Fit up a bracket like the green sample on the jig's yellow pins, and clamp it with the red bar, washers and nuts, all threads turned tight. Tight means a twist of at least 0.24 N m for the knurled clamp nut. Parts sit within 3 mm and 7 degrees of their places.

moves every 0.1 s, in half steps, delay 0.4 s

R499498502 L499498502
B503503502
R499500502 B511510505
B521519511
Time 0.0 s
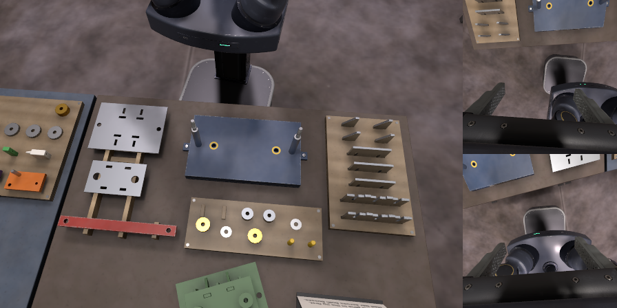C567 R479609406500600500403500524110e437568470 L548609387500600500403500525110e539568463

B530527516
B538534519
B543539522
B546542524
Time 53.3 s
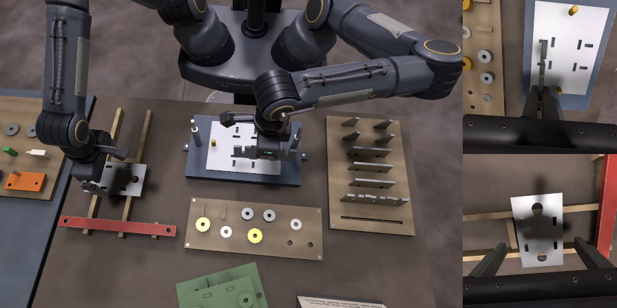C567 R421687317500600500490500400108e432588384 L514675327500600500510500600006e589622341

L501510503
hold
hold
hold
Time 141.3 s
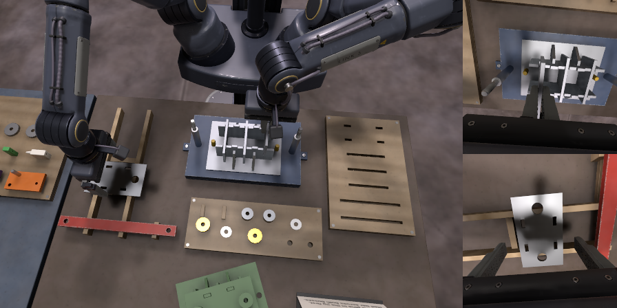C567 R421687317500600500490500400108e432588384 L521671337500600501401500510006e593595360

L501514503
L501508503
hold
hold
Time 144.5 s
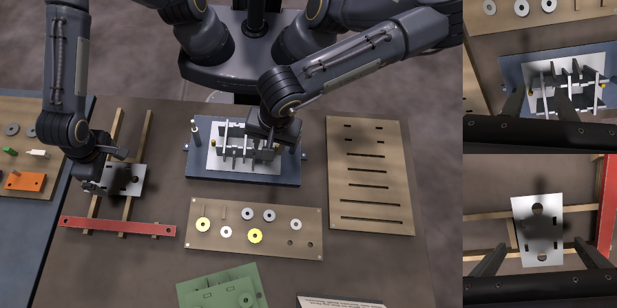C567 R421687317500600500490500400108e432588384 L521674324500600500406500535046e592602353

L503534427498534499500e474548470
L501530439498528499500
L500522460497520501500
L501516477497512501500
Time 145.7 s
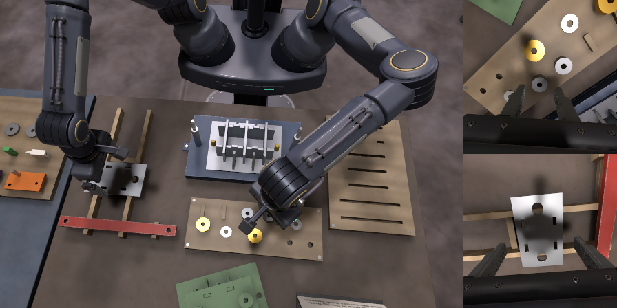C567 R421687317500600500490500400108e432588384 L521690290500600500437500578046e583623339

R501536503 L501528503
R502524501 L501518503
R501514503 L501510503
hold
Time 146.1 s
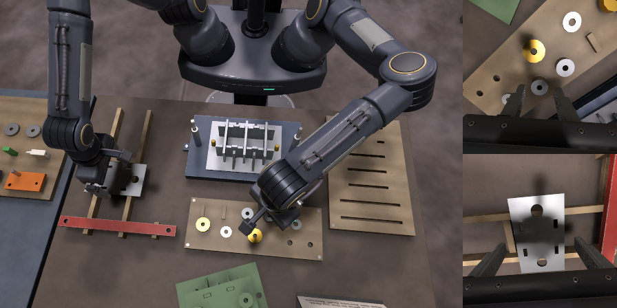C567 R422692317500600500490500400108e432589382 L521694290500600500437500578046e583625338

hold
R501498503500500500460 L501498503498500499460
R501498503500500500460 L501498503498500499460
R501498503500500500460 L501498503500500500460
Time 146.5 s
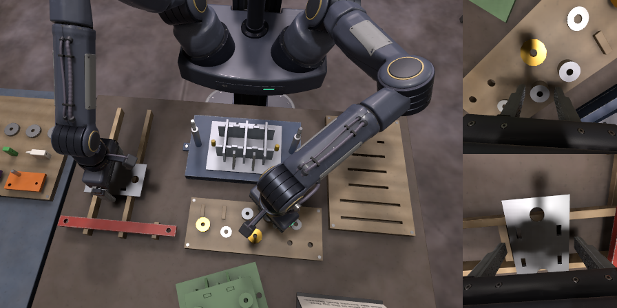C567 R422698317500600500490500400108e431592379 L522699290500600500437500577046e583627337

hold
R499498502498500499460 L499498502500500500461
R499498502500500500460
R499498502500500500490
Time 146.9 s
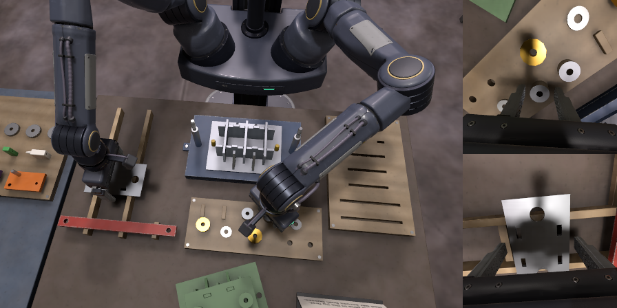C567 R422698317500600500490500400108e431592379 L522699290500600499437501577046e583627338

R502498501498500499490
R502498501500500500490
hold
hold
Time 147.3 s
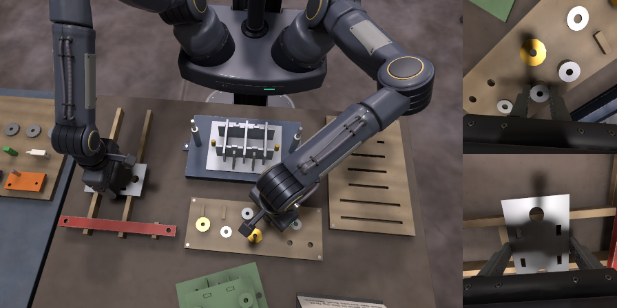C567 R422698317500600500490500400090e431592379 L522699290500600500437501577029e583627338

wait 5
L502498501
hold
hold
hold
R499478502 L501480503500502500500
R501452503 L503460503500506500500e503488505
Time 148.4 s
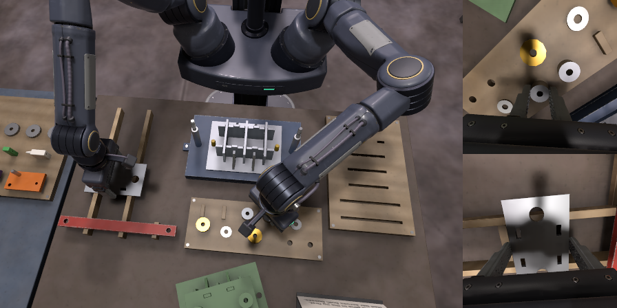C567 R422698317500600500490500400090e431592379 L522699290500600500437501577029e583627338

R508420502 L505446504500518500500e506488506
R517400506 L511446506500530500500
R533394509 L515448507500536500500
R548404514 L516450508500538500500
R570422519 L518450508500538500500
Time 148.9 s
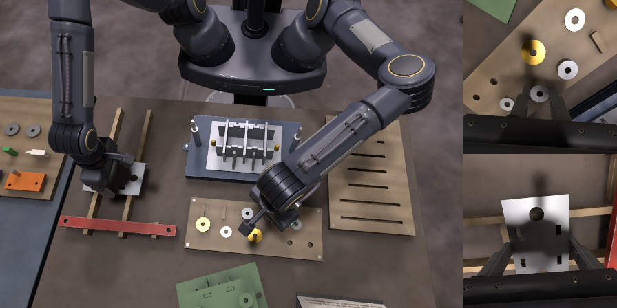C567 R422694317500600500490500400090e431590381 L522695290500600500438500579029e583625338

R587442524 L520452509500538500500
R601458527 L522452509500538500500
R605468526 L522452509500538500500
R604476528e531484514 L522454511500536500500e516490509
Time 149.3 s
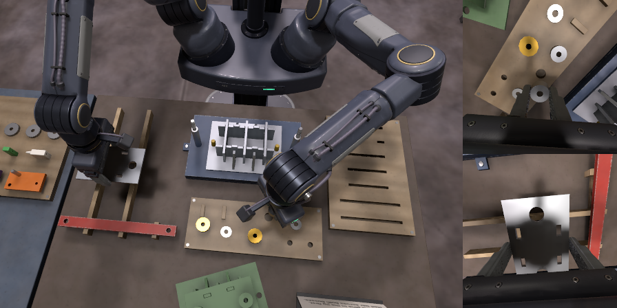C567 R428674319500600500490500400090e435582390 L524684291500600500460500592029e586621340

R606476529 L520452511500536500500
R606476529 L518462510500530500500
R603476527 L513474506500520500500
R606476529 L505486504500510500500
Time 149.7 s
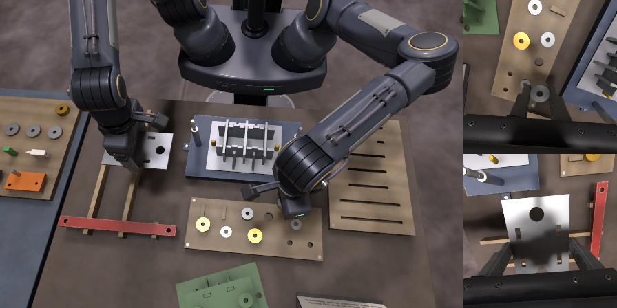C567 R448665323500600500490500400090e440577396 L529674293500600500487500599029e589617343

R604476528 L501494503
R604480528
R603486527
R592502526
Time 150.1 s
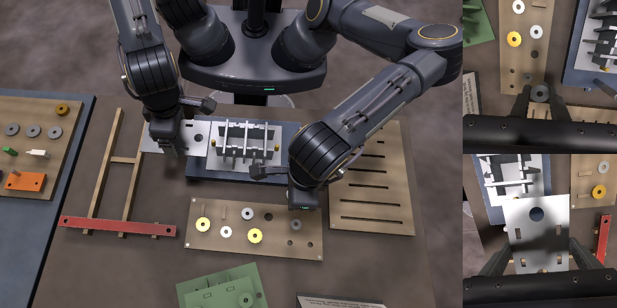C567 R473660330499600500490500400090e448574399 L532666294500600500510500600029e592614345

R577522521
R560548517
R544564512
R523564507
